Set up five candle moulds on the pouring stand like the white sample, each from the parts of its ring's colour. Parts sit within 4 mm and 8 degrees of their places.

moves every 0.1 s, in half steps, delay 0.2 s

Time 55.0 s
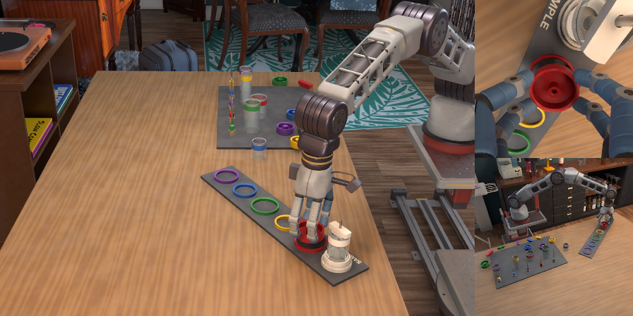C529 R543680504500600500457500410042t519471646i518529646m482530646r482472646e603595575

hold
hold
R502504501
R505508504
R505510504
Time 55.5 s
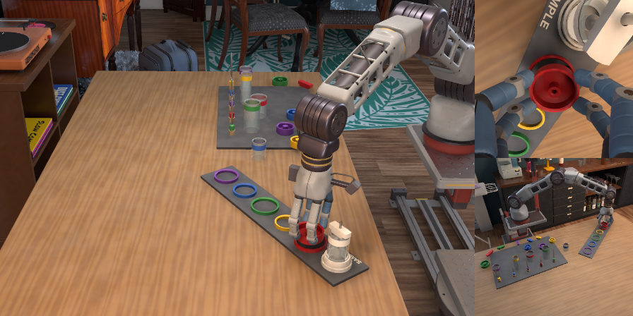C529 R543681504500600500457500410042t519471646i518529646m482530646r482472646e603595575

R503510502500500497500
R502512501
R500510500500500500500
R501510498
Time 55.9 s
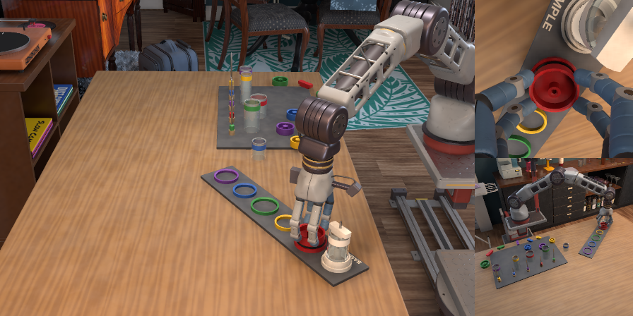C529 R544683505500600500457500410042t519471646i518529646m482530646r482472646e603595575

R500510500
R500506500
hold
hold
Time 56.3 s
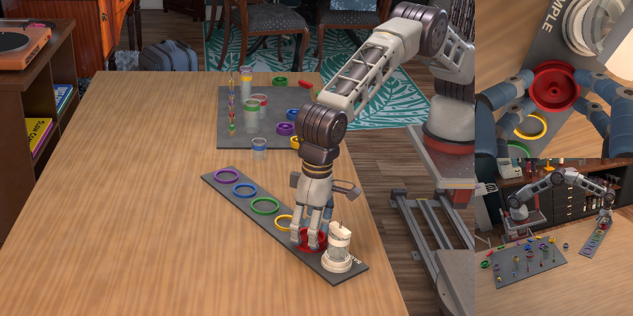C529 R544685505500600500457500410042t519471646i518529646m482530646r482472646e602596575

Rt500507499i500490498m500490498r500509498
R500500500t500501500i500499500m500499500r500501500
Rt500499500i500501500m500501500r500499500
R500498500
Rt500499500m500501500r500499500
R500494500t500499500i500501500r500499500
R499482502t500496500i500504500m500504500r500496500
R499468507t500494500i500506500m500506500r500493500
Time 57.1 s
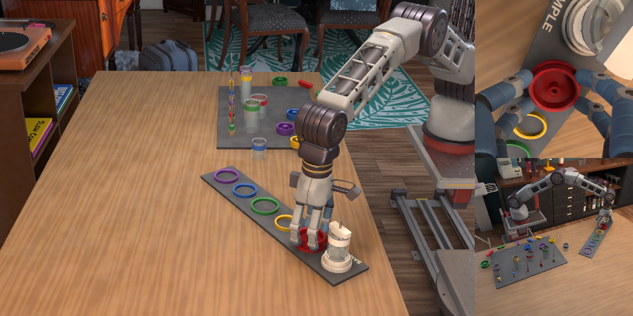C529 R544684505500600500457500410046t519469647i518531646m482532646r482469647e602595575

R500462536m500504500r500495500
R502464568i500502500
R502470591
R503482602
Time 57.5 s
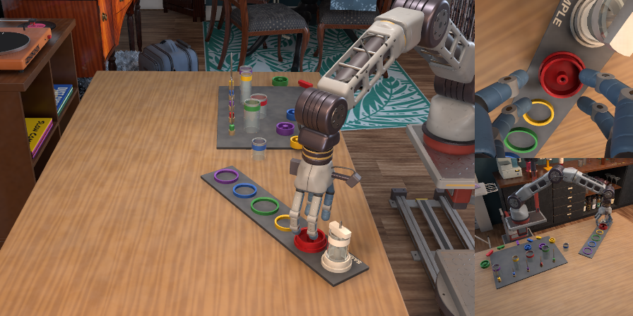C529 R544678510500600500457500410057t519464647i518537646m482536646r482464647e604591578

R502490607
R502492607
R502494607
R502496607
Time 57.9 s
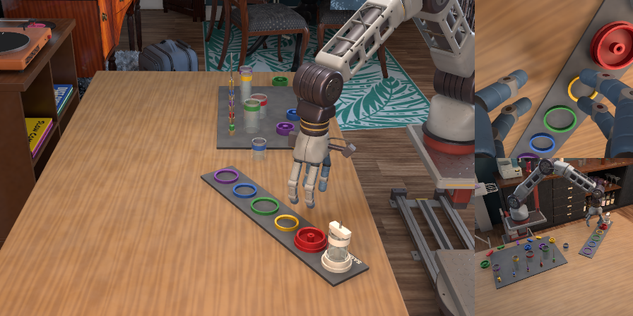C529 R545674535500600499457499410057t519463647i518537646m482536646r482464647e608573595

R502498607
R502500607
R502500607
R502500607
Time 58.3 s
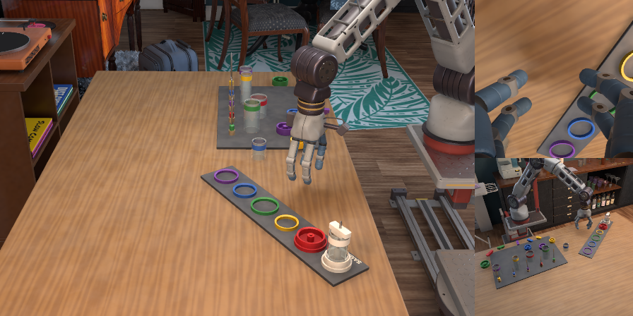C529 R545673556500600499457499410057t519463647i518537646m482536646r482464647e611566605

R502500607
R502502607
R502504607
R502506607
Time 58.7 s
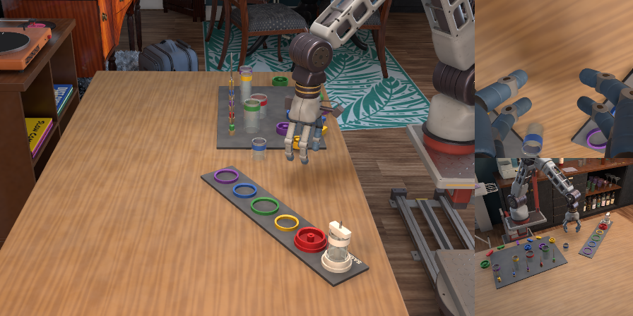C529 R546673579500600499457499410057t519463647i518537646m482536646r482464647e614559617

R501508605
R503510602503500500500
R502512588
R502516568
